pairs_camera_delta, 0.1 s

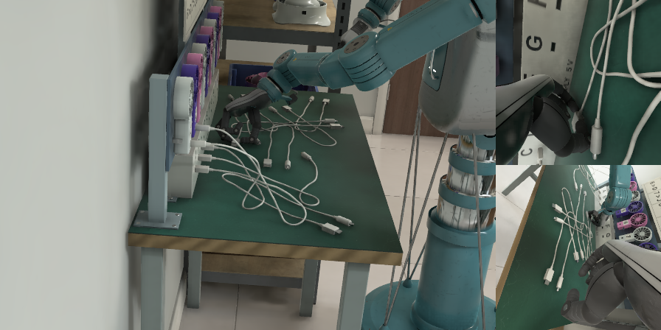R 254 -273 1984, -38 73 56, -57 29 -77, 15, tips 18 26 106, 17 68 108, 7 43 74. L -28 -47 1668, -16 97 -17, 98 13 -16, 8, tips 17 -31 105, 18 -63 106, 6 -44 72. Base. Camera 605, 6 -92 -39

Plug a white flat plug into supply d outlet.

R: position x=+0 y=+0 z=+0 grip=+1 thumb thumb_x=+0 thumb_y=+0 thumb_z=+0 index index_x=+0 index_y=+0 index_z=+0 middle middle_x=+0 middle_y=+0 middle_z=+0 | L: position x=+2 y=+1 z=+0 rotation rx=+0.6 ry=-8.3 rz=-3.5 grip=+13 thumb thumb_x=+0 thumb_y=+8 thumb_z=+3 index index_x=-3 index_y=-9 index_z=+4 middle middle_x=+0 middle_y=+0 middle_z=+2
